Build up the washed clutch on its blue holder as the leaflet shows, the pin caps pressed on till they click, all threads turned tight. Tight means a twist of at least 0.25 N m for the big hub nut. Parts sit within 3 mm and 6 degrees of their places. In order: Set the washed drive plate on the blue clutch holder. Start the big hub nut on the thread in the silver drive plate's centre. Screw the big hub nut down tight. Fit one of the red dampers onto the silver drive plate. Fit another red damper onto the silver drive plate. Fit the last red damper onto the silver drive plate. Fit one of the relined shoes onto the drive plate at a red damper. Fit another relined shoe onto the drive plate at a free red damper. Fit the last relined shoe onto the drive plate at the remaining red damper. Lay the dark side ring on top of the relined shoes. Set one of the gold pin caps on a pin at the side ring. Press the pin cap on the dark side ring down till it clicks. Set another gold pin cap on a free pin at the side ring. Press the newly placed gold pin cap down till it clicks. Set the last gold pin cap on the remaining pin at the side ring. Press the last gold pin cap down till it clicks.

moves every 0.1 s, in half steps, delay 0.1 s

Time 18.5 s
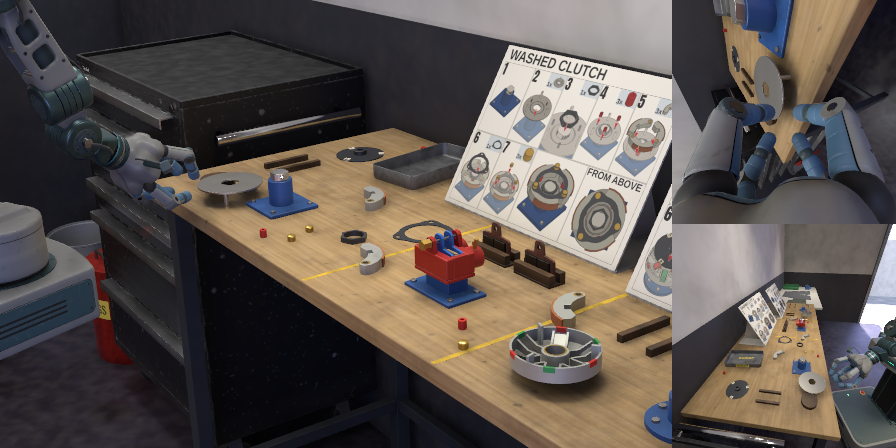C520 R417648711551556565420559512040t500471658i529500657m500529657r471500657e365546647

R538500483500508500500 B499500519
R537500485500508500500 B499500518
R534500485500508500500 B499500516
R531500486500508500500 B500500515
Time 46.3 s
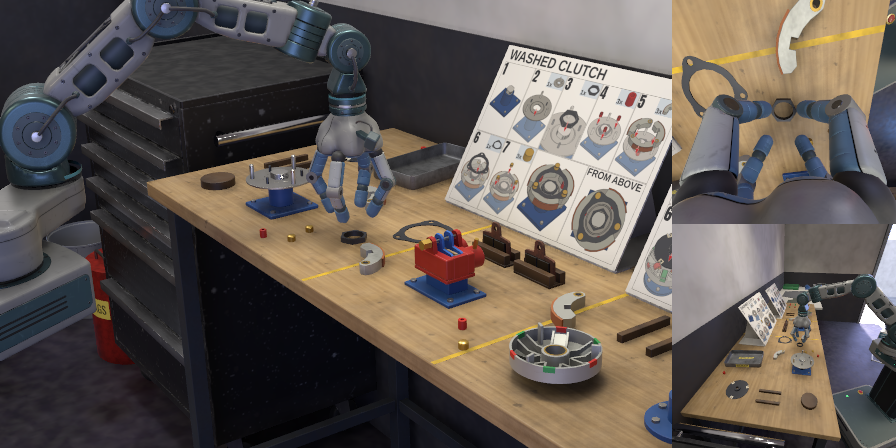C520 R496647666499600500408499539052t500465658i536500658m500536658r464500658e430558651

hold
hold
hold
R500516500
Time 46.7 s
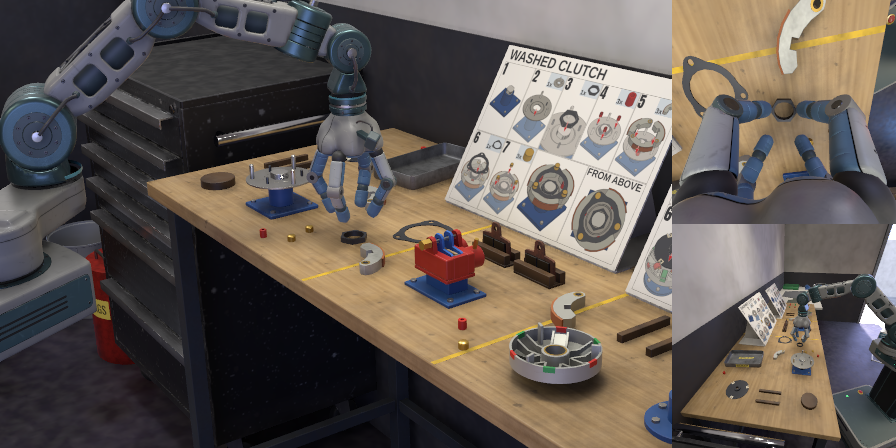C520 R496647666500600500408500539052t500464658i536500658m500535658r464500658e430558651

R500532500
R501540498
R501536498
R501530498
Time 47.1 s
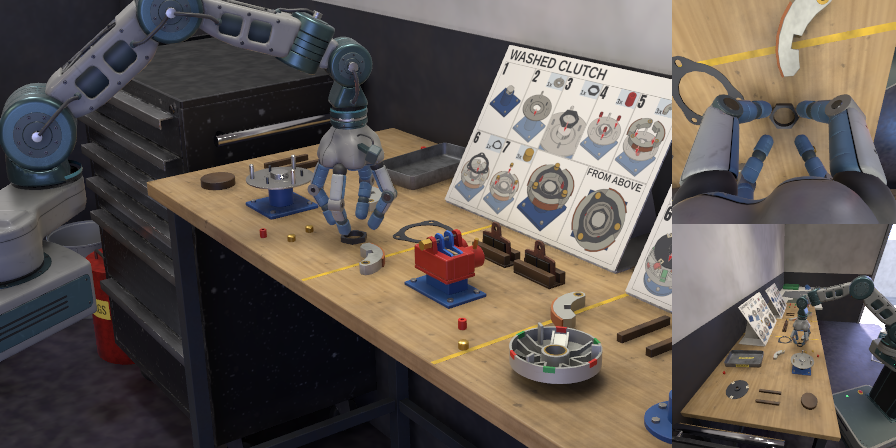C520 R496654666500600500408500539052t500464658i536500658m500535658r464500658e431561651

R500526500
R500516500
hold
hold
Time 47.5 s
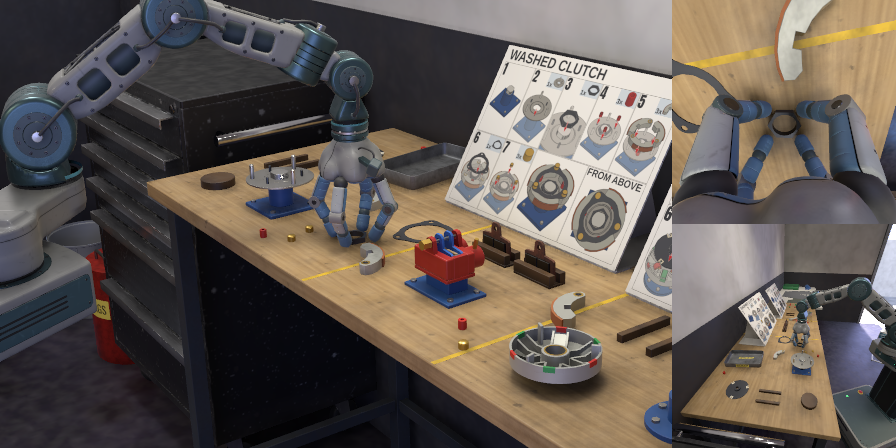C520 R496658666500600500408500539052t500464658i536500658m500535658r464500658e432562651

Rt500507500i494500500m500494500r506500500
Rt500513500i488500500m500488500r512500500
Rt500513500i488500500m500488500r512500500
Rt500503500i489500500r511500500
Rt500509495i486500493m500485493r513500494
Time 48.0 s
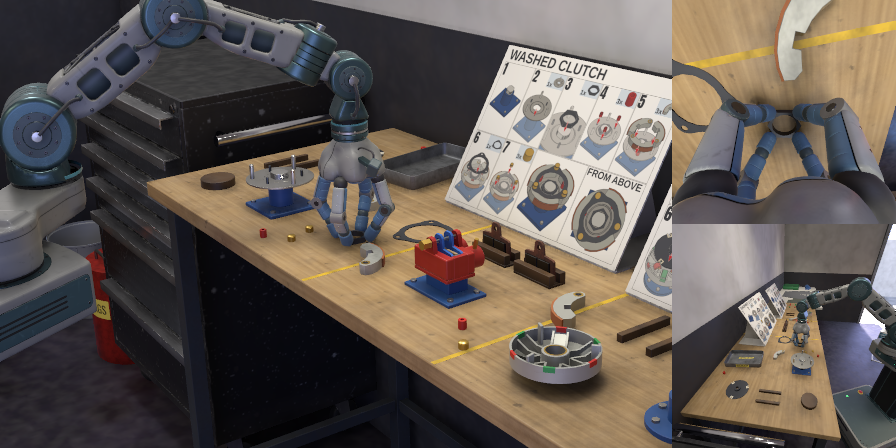C520 R496657666500600500408500539038t500473659i529500659m500529659r472500659e432562651

Rt500519489i472500484m500471484r527500484
R500502500t500526485i462500475m500462475r537500475
R500504500t500516491i472500483m500473483r527500483
R500502500t500516491i473500483m500472483r527500483
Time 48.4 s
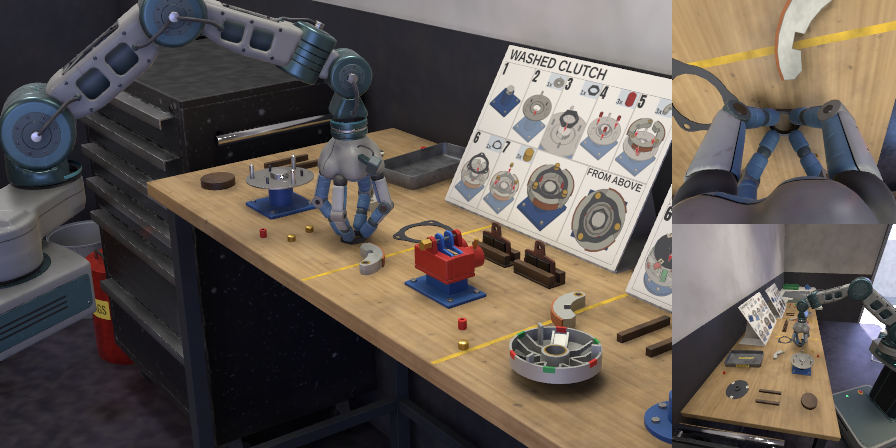C520 R496657666500600500408500539025t500479655i523500656m500523656r477500656e432562651

R500500500t500517490i472500482m500471482r528500482
R499494502i471500481m500470481r529500481
R499484502t500518489i470500480m500469480r530500480
R500474500
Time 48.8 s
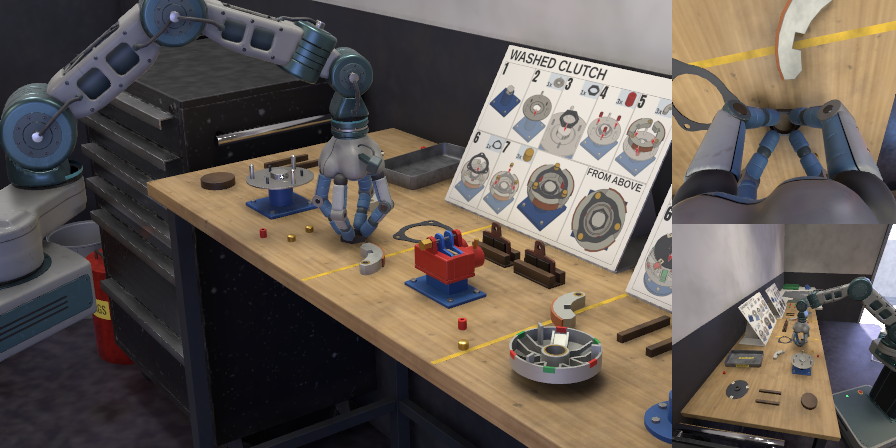C520 R496656666500600500408500539025t500479655i523500656m500523656r477500656e432562651

R500470500
R500472500
R500482500
hold
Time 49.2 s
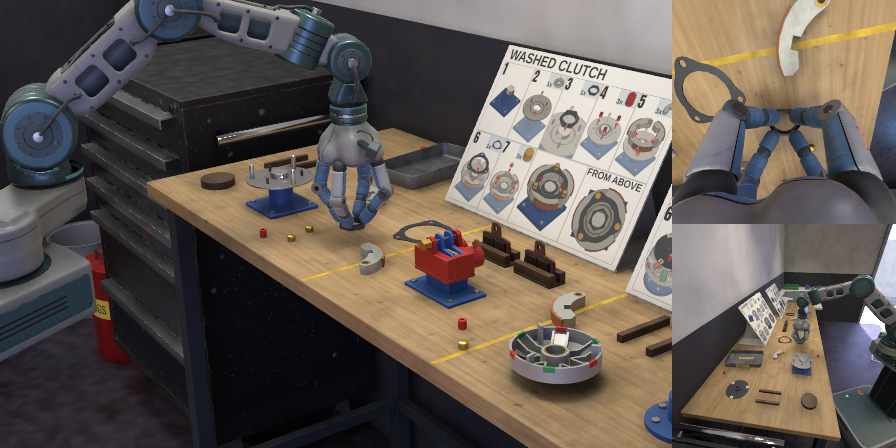C520 R496650666500600500408500539025t500479654i523500656m500523656r477500656e431559651

hold
hold
hold
R499472502
R494442506500498500500
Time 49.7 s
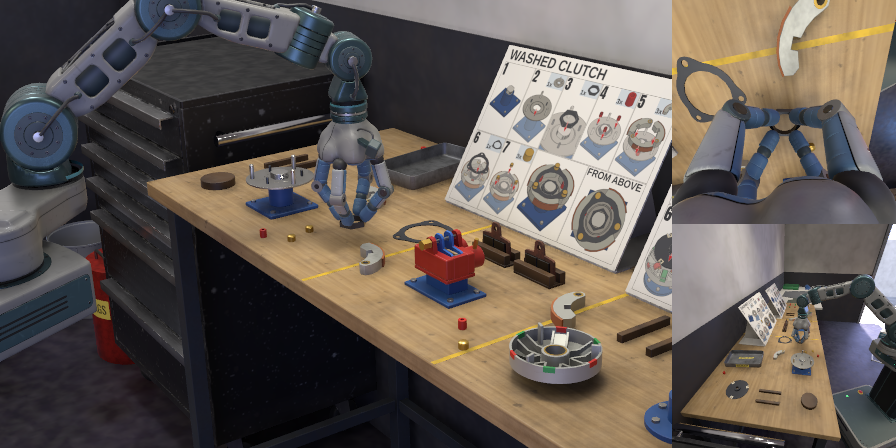C520 R496650666500600500408500539025t500479654i523500656m500523656r477500656e431559651

R483416520500492500500e466478506
R470408538500484500500e458474512
R454422566500476500500
R441446584500472500500
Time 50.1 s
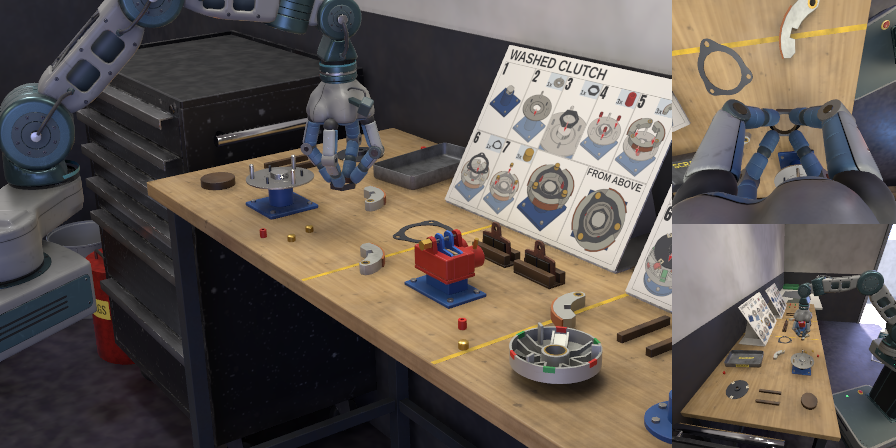C520 R492632672501600500405500532025t500479654i523500656m500523656r477500656e425554652

R434470593499468502500
R432484597499468502500
R432496597500468500500
R432506597500468500500
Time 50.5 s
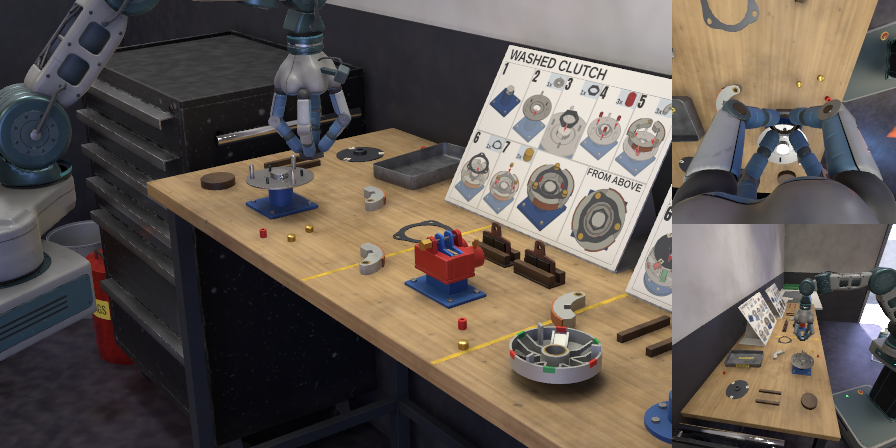C520 R478626691500600500400500509025t500479654i523500656m500523656r477500656e415551659

R434522593500468500500
R443540580502470501500e476518537
R463552550502480501500
R483554520
